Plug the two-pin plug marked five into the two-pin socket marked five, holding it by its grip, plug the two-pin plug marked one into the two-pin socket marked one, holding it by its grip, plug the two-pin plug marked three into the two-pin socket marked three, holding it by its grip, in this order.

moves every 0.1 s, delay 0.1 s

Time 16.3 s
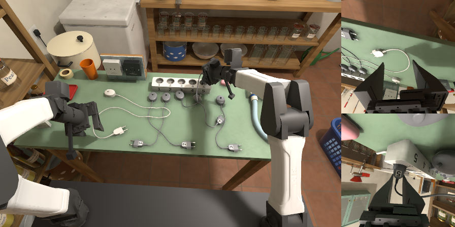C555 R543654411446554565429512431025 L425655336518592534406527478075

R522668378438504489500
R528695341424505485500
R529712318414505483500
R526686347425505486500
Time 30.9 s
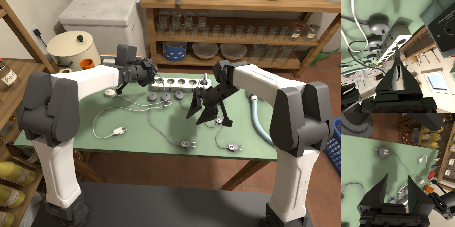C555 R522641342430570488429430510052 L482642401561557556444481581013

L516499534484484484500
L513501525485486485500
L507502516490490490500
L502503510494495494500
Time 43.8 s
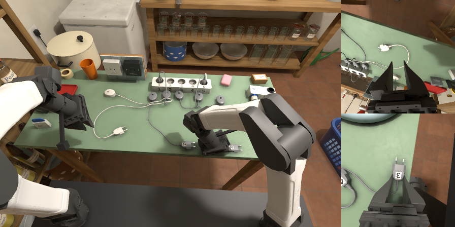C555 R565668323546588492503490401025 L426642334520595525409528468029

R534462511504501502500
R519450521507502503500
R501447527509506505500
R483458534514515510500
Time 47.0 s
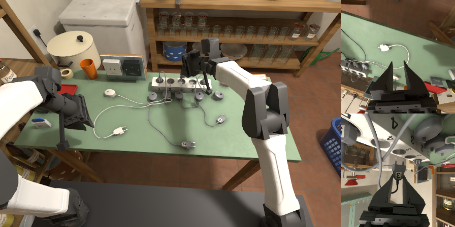C555 R516643412439551561428497431025 L426642334520595525409528468029

R498505502501499499500
hold
hold
hold
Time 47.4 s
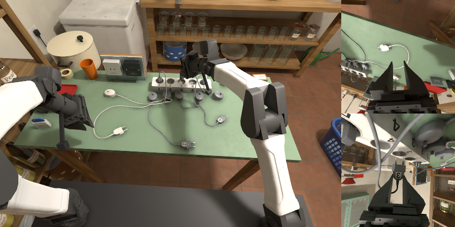C555 R516645412439551561429498430025 L426642334520595525409528468029

R498498502
hold
hold
hold
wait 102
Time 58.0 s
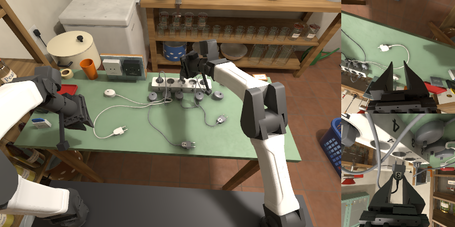C555 R516645412439551561429498430025 L426642334520595525409528468029

hold
R498502503
R499506504503499500500
R499510504
R497513503503498501500
R499514503
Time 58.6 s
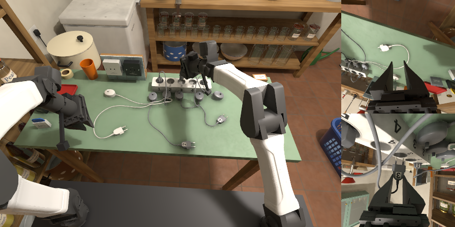C555 R516647413439550562429500430025 L426642334520595525409528468029

R498512501502498501500
hold
R500507500
hold
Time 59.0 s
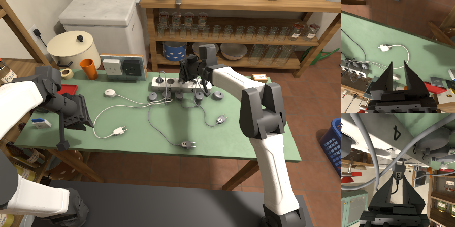C555 R515649413438548562430501429025 L426642334520595525409528468029

hold
R501505501500500500500
R503508501
R503509500499500499500
R503510500
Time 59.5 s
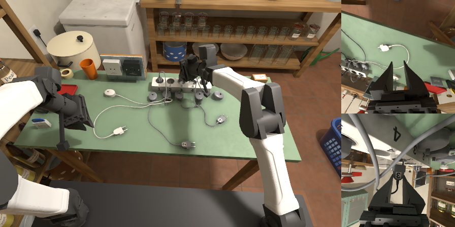C555 R516650413438548562430501429025 L426642334520595525409528468029

R503511500
R503510500499500500500
R502509500499500500500
R502507500
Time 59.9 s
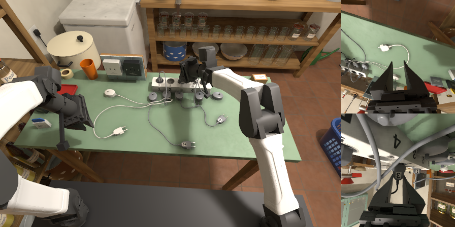C555 R516653413438549561430500429025 L426642334520595525409528468029

hold
R502506500
hold
hold
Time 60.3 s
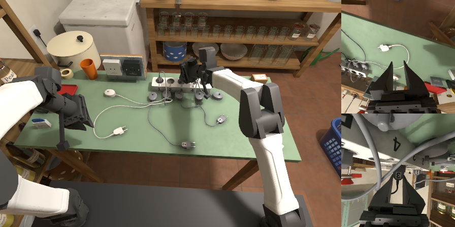C555 R516653413438549561430500429025 L426642334520595525409528468029

hold
R505526496495501498500
R508550489490501497500
R514581475481502493500
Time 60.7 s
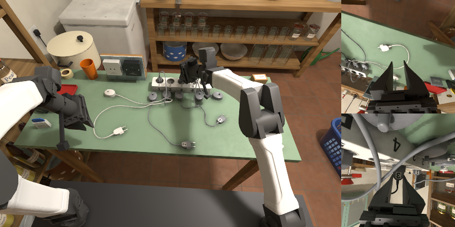C555 R516654413438549561430500429025 L426642334520595525409528468029

R522619454470503489500
R533659420455504483500
R545694381440504478500
R558727343424504471500
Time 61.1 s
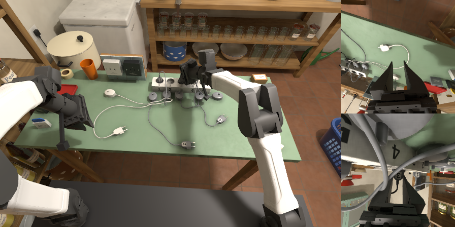C555 R516657413438551560429499429025 L426642334520595525409528468029

R564746319415504468500
R555716347426504472500
R500496500501500500500 L500500500500500500500
hold
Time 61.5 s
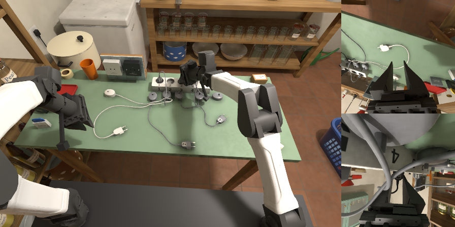C555 R516660412438551560430498429025 L426642334520595525409528469029

hold
hold
R504513494
R503510496495501497500
R503502499497500497500
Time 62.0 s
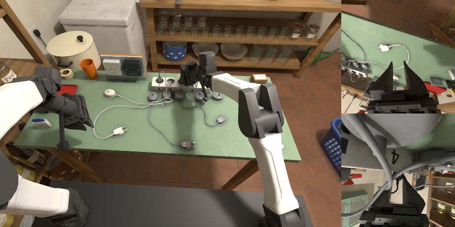C555 R515657413437548561430500429025 L426642334520595525409528468029

R503496501499500497500
hold
hold
R501497501
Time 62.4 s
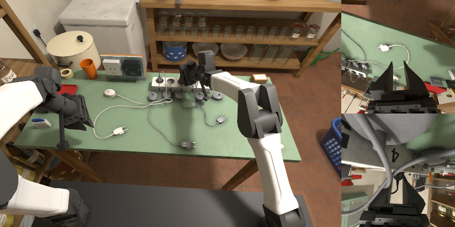C555 R516657413439550561430501429025 L426642334520595525409528468029

hold
hold
R502506498498500500516
R504514494495500499500
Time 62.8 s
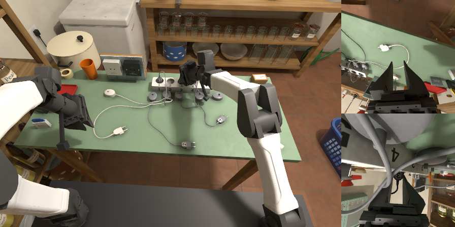C555 R516657413439551561430501429025 L426642334520595525409528468029

R508508490
R514496487
R520481479
R524470473
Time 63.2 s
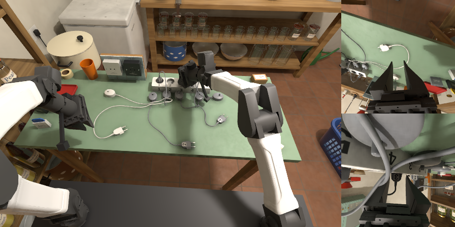C555 R517657410438552559431499428041 L426642334520595525409528468029

R523466465
R519470457
R512478450
R511486446
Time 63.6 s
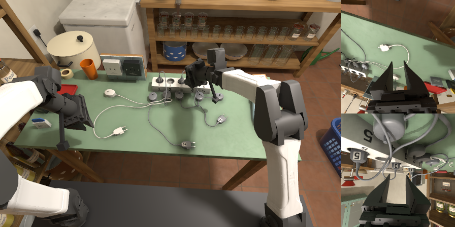C555 R524647397439553559430498429041 L426642334520595525409528468029

R511490442
R509491438
R507490434
R506490434500500500500
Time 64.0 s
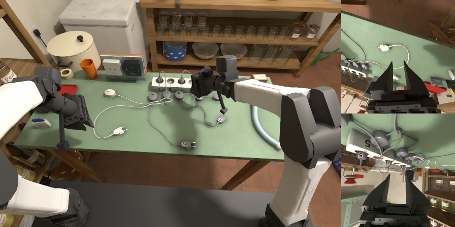C555 R527643378439553559430498429041 L426642334520595525409528468029

R505493444
R503496458500501500500
R502499475500501500500
hold
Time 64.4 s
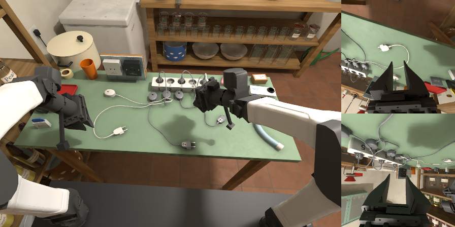C555 R528640361439553559430499429041 L426642334520595525409528468029

hold
hold
hold
hold
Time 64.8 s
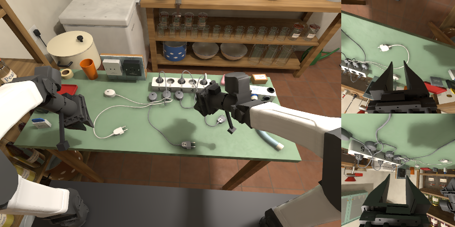C555 R529640359439553559430498429041 L426642334520595525409528468029

hold
hold
hold
hold
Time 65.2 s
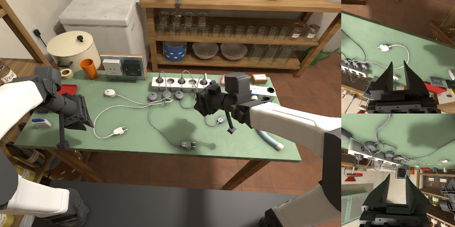C555 R529640359439553559430498429041 L426642334520595525409528468029

hold
hold
hold
hold
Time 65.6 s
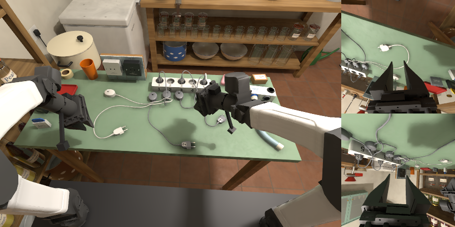C555 R529640359439553559430498429041 L426642334520595525409528468029

done
